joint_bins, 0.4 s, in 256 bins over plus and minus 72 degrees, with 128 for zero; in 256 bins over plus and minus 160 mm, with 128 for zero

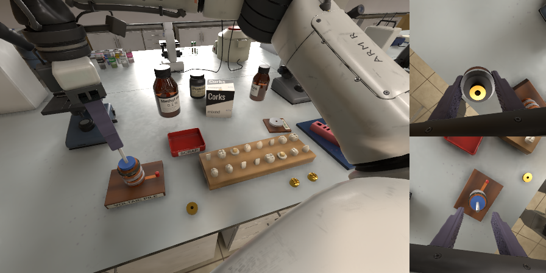R joints 118 9 -99 74 -62 93 -30, 473 -7 211, 0 0 -100, -100 -7 0, 56. L joints 110 42 -91 82 103 -104 -96, 508 252 202, 0 0 -100, 67 -74 0, 56. Torso joints 376. Base. Head -32 43. Camera 141 -44 451, 62 -39 -68, -53 -85 0

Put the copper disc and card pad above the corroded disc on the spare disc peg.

125 129 126 131 126 124 130 139 128 128 128 128 128 128 128 91 128 128 128 128 128 128
